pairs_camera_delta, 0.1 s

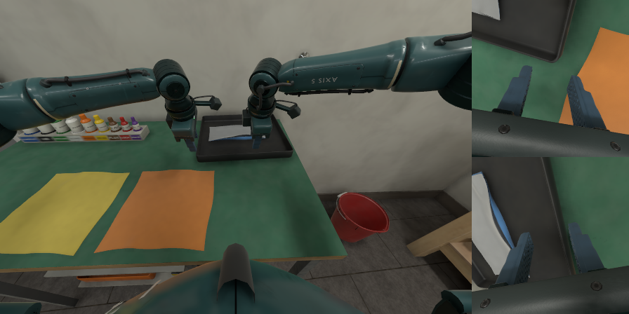R 62 -59 510, -1 51 86, 6 86 -51, 42. L -135 -50 500, -2 51 86, 5 86 -51, 42. Base. Head 0 41. Camera 400, 0 -75 -66

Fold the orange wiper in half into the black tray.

R: position x=-28 y=+26 z=-19 rotation rx=-4.3 ry=+0.2 rz=+0.2 | L: position x=-29 y=+25 z=-18 rotation rx=-4.5 ry=+0.1 rz=-0.2 | base forward=+0 left=+0 turn_left=+0.0 | head pan=+0.1 tilt=+0.0
